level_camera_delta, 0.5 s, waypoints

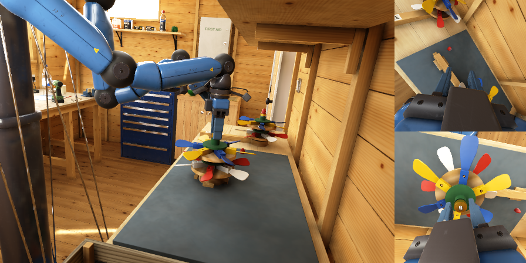R 83 245 847, 0 100 0, -11 0 99, 40. L 88 177 1074, 68 73 8, 46 -34 -82, 41. Base. Camera 432, 2 27 96, 100 -8 0

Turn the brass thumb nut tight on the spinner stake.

R499500501500489500460 L500500500 B500500500
